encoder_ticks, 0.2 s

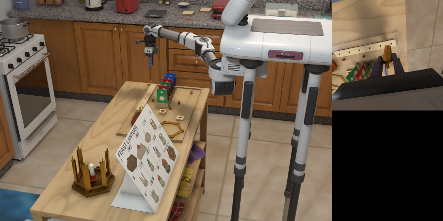R joints 71 99 -89 56 -83 95 -17, 726 -454 181, 1 0 -100, 4 -100 0, 26. Torso joints 669. Base. Camera 51 1801 1181, 22 -84 -49, -97 -24 -2
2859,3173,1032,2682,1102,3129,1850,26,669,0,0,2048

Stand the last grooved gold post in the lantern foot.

2874,3182,1042,2787,1114,3134,1884,0,669,0,0,2048
